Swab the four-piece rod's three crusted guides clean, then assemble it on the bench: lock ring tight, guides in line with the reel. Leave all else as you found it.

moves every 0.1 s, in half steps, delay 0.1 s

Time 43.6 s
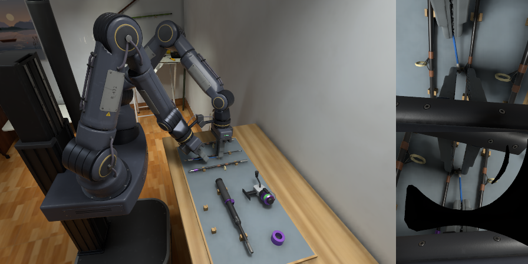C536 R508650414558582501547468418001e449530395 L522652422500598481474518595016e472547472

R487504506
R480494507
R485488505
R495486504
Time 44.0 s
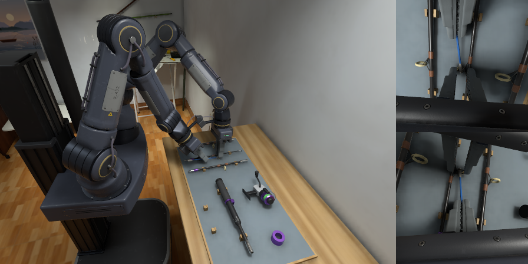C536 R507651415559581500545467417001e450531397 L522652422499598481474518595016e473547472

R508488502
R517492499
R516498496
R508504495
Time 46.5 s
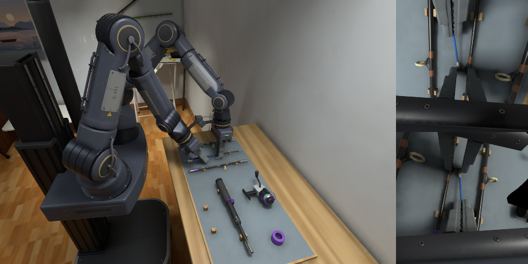C536 R508651413559581500546467418001e450531396 L522652422500598481474518595016e473547472

R511494504
R510494503
R503496499
R494500494
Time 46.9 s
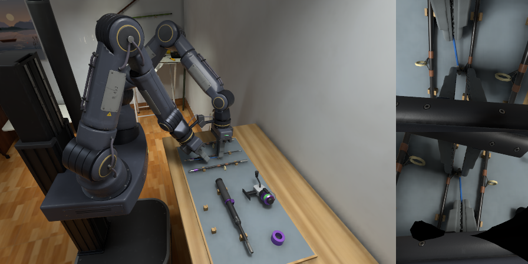C536 R509650414558581500547467418001e450531396 L522652422500598481474518595016e472547472

R488504493
R488504493
R495500497
R504496500e494502510
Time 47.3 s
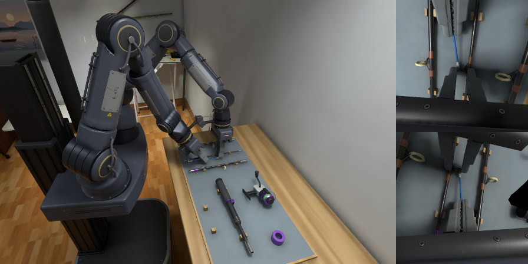C536 R508651413559581501547467418001e450531395 L522652422500598481474518595016e473547472

R511494504
R511496504
R504498500
R494500494
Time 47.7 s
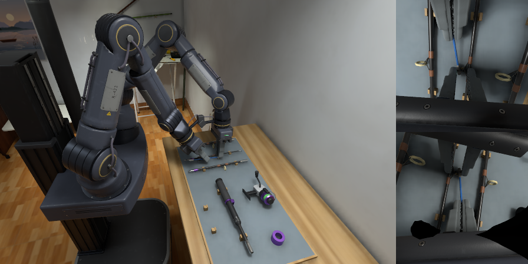C536 R509650414558581500547467418001e449531397 L522652422500598481474518595016e473547472

R486502492
hold
R495502497
R502504504
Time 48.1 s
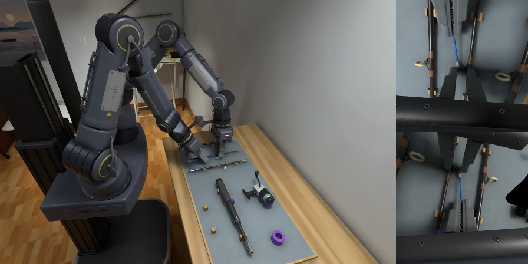C536 R508651413559581500547467418001e450531396 L522652422500598481474518595016e473547472

R507508509
hold
R501504503
R493500500
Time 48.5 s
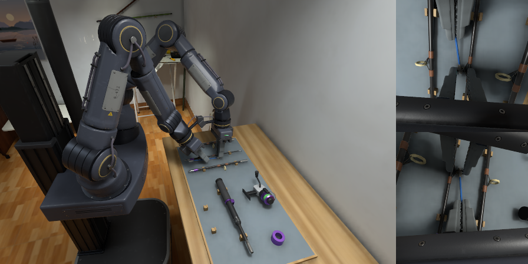C536 R509652414559581500546467418001e451532398 L522652422500598481474518595016e473547472

R485498502
R485498502
R492500502
R504504500
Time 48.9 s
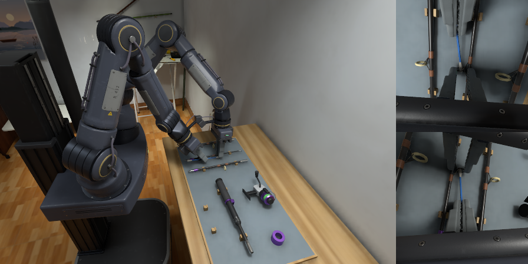C536 R507651414559581500545466418001e450531398 L522652422500598481474518595016e473547472

R513504498
R510504499
hold
R490498501
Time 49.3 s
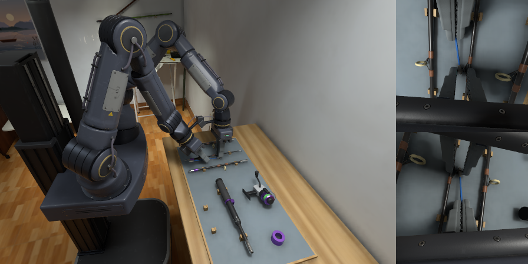C536 R509652414559581500546466418001e451532398 L522652422500598481474518595016e473547472

R483498501
R485498502
R492500502
R504502500
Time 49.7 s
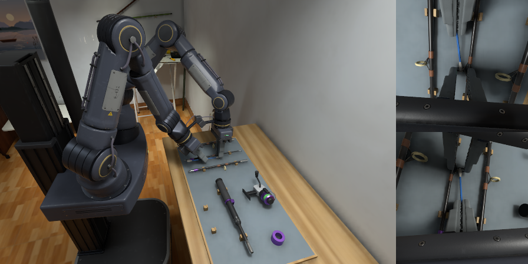C536 R507652414559581500545466418001e450531397 L522652422500598481474518595016e473547472

R512504500e506506506
R512504500
R503500499
R491498499
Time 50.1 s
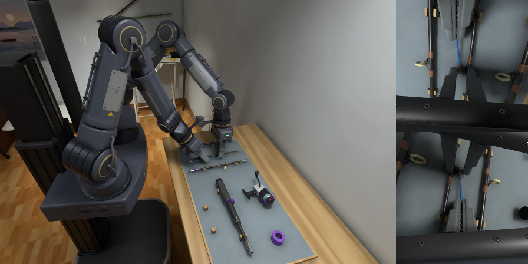C536 R509652414559581500546466418001e450532398 L522652422500598481474518595016e473547472

R483496501
hold
hold
R499496502
